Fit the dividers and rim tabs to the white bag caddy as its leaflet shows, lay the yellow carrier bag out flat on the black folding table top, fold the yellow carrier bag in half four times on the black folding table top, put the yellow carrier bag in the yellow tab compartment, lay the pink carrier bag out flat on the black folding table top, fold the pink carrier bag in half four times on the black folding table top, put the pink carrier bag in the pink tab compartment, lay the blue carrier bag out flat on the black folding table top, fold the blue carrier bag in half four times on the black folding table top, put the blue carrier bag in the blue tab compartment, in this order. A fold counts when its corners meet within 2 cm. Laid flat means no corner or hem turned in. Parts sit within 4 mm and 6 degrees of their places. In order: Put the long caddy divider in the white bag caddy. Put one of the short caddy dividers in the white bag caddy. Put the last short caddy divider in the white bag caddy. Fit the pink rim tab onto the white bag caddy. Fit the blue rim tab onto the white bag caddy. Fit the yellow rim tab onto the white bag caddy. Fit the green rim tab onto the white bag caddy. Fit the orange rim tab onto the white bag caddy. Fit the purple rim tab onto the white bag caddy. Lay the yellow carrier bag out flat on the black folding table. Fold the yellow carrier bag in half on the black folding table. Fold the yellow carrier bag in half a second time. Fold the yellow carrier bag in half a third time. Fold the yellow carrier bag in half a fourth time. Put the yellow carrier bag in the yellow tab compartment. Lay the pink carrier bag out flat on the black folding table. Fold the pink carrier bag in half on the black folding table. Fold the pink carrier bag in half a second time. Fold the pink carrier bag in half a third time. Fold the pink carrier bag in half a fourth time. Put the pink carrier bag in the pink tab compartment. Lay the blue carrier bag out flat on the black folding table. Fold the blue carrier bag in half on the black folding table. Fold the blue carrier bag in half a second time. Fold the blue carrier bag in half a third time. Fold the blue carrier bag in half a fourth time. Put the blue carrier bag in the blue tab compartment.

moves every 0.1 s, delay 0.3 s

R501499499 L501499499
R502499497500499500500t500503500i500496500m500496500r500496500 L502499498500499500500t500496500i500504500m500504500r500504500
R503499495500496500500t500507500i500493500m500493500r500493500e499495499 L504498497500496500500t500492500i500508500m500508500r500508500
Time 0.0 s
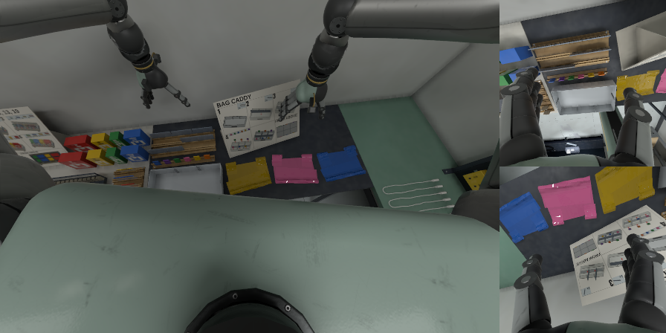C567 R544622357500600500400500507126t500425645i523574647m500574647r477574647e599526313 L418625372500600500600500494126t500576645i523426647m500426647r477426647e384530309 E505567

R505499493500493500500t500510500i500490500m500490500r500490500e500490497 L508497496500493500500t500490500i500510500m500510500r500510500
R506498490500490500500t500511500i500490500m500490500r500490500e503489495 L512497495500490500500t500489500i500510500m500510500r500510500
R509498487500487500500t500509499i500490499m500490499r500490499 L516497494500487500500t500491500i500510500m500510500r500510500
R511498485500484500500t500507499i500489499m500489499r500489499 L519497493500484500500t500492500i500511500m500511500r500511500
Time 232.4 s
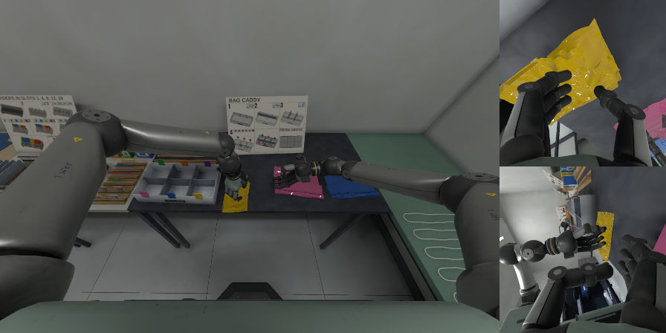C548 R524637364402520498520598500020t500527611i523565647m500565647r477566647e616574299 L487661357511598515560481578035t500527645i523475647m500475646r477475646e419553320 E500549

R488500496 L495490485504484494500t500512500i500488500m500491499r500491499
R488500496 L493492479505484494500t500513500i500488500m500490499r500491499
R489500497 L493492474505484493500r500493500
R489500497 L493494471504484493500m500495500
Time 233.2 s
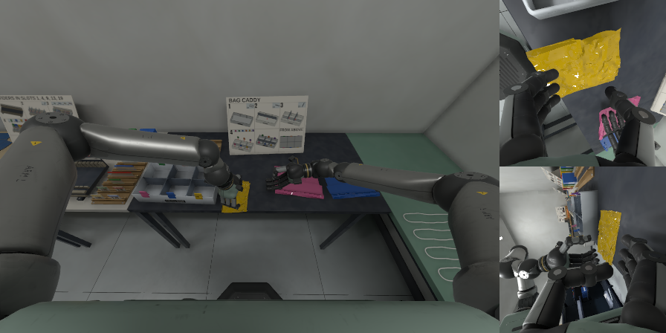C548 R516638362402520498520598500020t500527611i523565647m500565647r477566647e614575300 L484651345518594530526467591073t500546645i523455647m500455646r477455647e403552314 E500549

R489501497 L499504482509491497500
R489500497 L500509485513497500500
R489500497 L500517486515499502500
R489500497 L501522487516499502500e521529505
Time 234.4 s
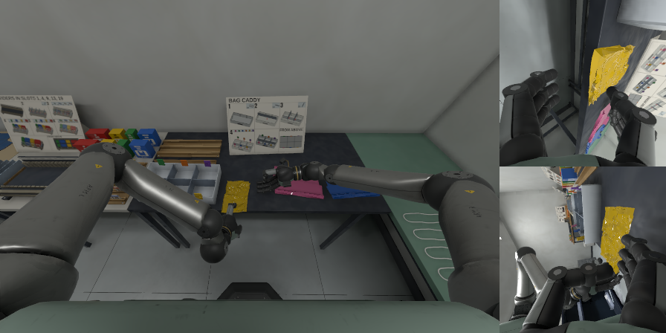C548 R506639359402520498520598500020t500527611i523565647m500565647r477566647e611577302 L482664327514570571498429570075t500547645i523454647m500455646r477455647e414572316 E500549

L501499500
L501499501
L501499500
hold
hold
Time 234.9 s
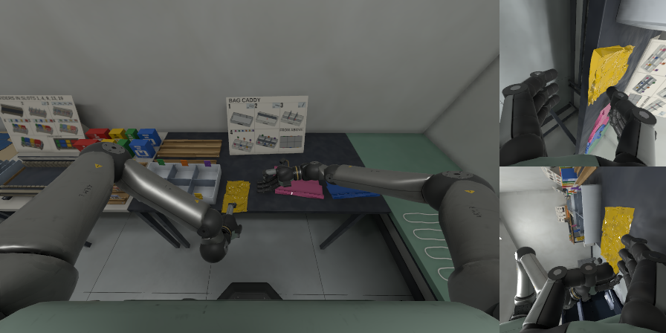C548 R506639359402520498520598500020t500527611i523565647m500565647r477566647e611577302 L482664327514570570498429570075t500547645i523454647m500455646r477455647e414571316 E500549

hold
L498503506
L496508512
L498512511500500501500
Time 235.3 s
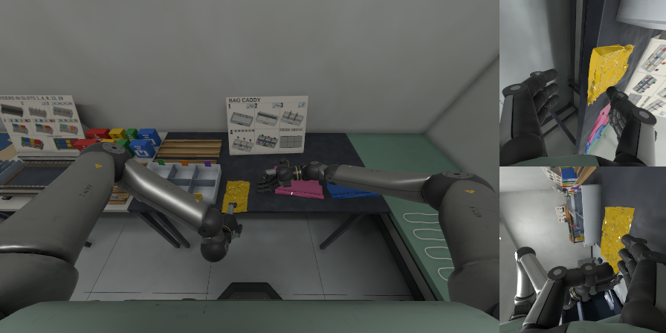C548 R506639359402520498520598500020t500527611i523565647m500565647r477566647e611577302 L483664327514570570498429570075t500547645i523454647m500455646r477455647e414571316 E500549

L500515505
L500514501
L499510499
L499505499
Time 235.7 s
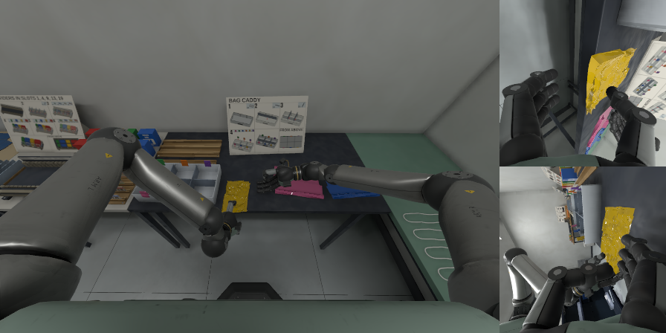C548 R506639359402520498520598500020t500527611i523565647m500565647r477566647e611577302 L482667331513569571498429570075t500547645i523454647m500455646r477455647e422563320 E500549

hold
R499500500 Lt500496501
hold
L499501499t500494501
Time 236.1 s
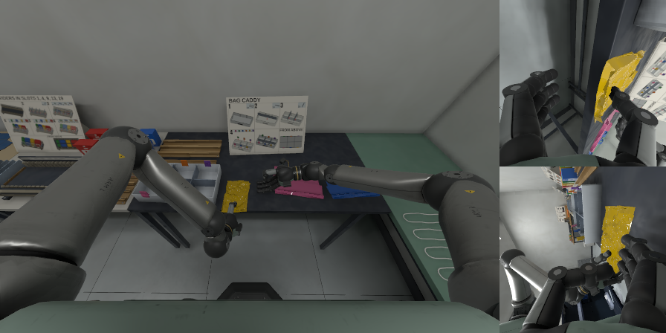C548 R506639359402520498520598500020t500527611i523565647m500565647r477566647e611577302 L482672332513569571499429570078t500550644i523454647m500455646r477455647e428564321 E500549

L497501499
L495500498t500493501
L495500492t500492500
L496501487t500492500
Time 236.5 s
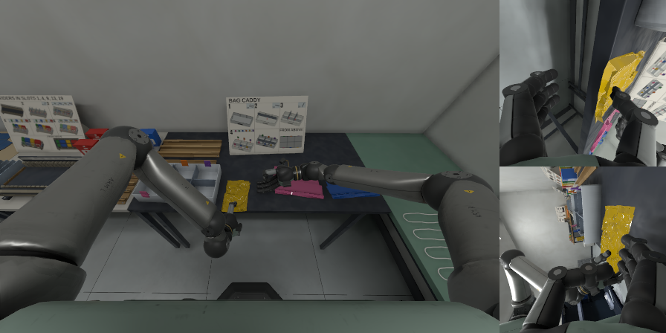C548 R506639360402520498520598500020t500527611i523565647m500565647r477566647e611577302 L482672332513569571499428570079t500551645i523454647m500455646r477455647e428564321 E500549

L497501489t500492500
Lt500491500
Lt500491500
Lt500491500
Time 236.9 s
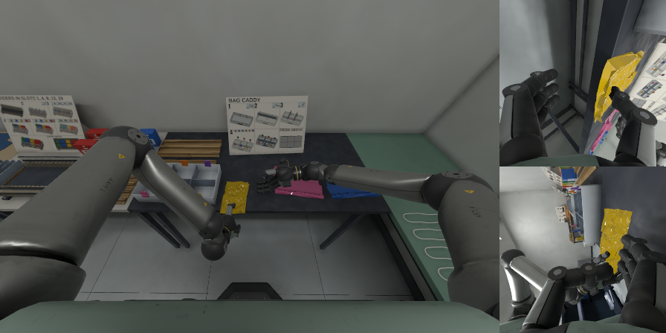C548 R506639359402520498520598500020t500527611i523565647m500565647r477566647e611577302 L480672330513569571499428570078t500550645i523454647m500455646r477455647e427564321 E500549

Lt500490500
hold
R495500498 L500499499t500495500i500502500m500502500r500502500
R482503498 L501491506t500498500i500506500m500506500r500505500
R469506497 L502485514t500499500i500509500m500509500r500509500
R467507497 L501486518t500502500i500511500m500511500r500511500
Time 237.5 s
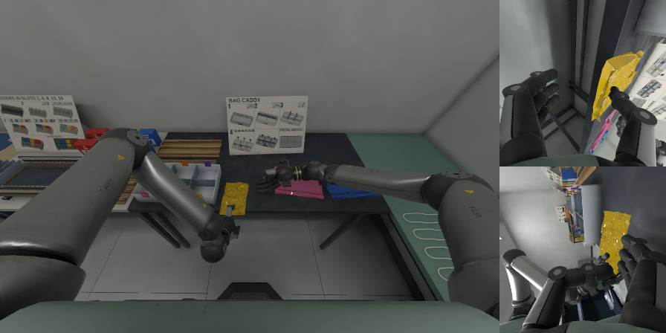C548 R506639360402520498520598500020t500527611i523565647m500565647r477566647e611577302 L480672329513569571499428570077t500549645i523454647m500455646r477455647e427564321 E500549

R473508497 L500491517i500512500m500512500r500512500
R484507498 L500494508i500512500m500512500r500512500
R492507498 L500495499i500512500m500512500r500512500
R496507498 L500495495i500512500m500512500r500512500
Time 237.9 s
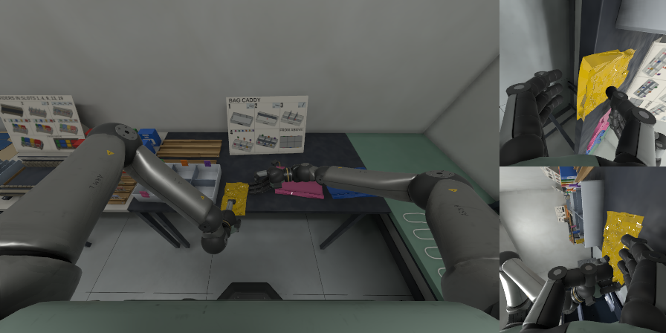C548 R495641358402520498520598500020t500527611i523565647m500565647r477566647e605580305 L481667334513570570499429570067t500546645i523462647m500462646r477462647e423560320 E500549

R497508498 L500495495i500499500m500512500r500512500
R499508499 L500495495t500497500i500500499m500499499r500500499
R500507499 L500496496t500491500i500503499m500500499r500500499
L500498496t500490500m500499499r500499499
